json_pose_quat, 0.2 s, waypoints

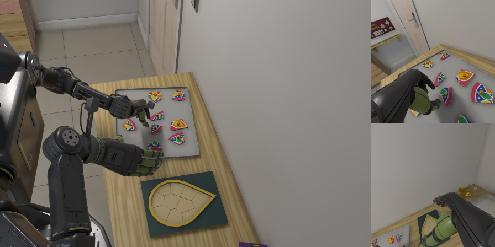R 387 -74 449, 33 65 -68, 87 -50 -6, 96, tips 15 -12 123, 21 106 124, 4 106 125, -13 107 122, -28 104 102. L 420 342 61, 34 -5 -94, -15 -99 0, 15, tips 15 -26 125, 15 -70 126, 6 -43 75, -10 -40 66, -21 -39 60. Base. Camera 390 -673 1264, 12 63 -77, 99 -9 8
{"right": {"position": [0.387, -0.074, 0.449], "rotation": [0.223, -0.799, -0.450, -0.330], "gripper": 0.096, "thumb": [0.015, -0.012, 0.123], "index": [0.021, 0.106, 0.124], "middle": [0.004, 0.106, 0.125], "ring": [-0.013, 0.107, 0.122], "little": [-0.028, 0.104, 0.102]}, "left": {"position": [0.420, 0.342, 0.061], "rotation": [0.011, 0.982, -0.072, 0.172], "gripper": 0.015, "thumb": [0.015, -0.026, 0.125], "index": [0.015, -0.070, 0.126], "middle": [0.006, -0.043, 0.075], "ring": [-0.010, -0.040, 0.066], "little": [-0.021, -0.039, 0.060]}, "base": [0.000, 0.000, 0.000]}

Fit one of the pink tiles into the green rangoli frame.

{"left": {"position": [0.420, 0.345, 0.058], "rotation": [0.007, 0.984, -0.051, 0.172], "gripper": 0.016, "thumb": [0.015, -0.026, 0.124], "index": [0.016, -0.070, 0.125], "middle": [0.006, -0.043, 0.074]}, "base": [-0.001, 0.000, 0.000]}
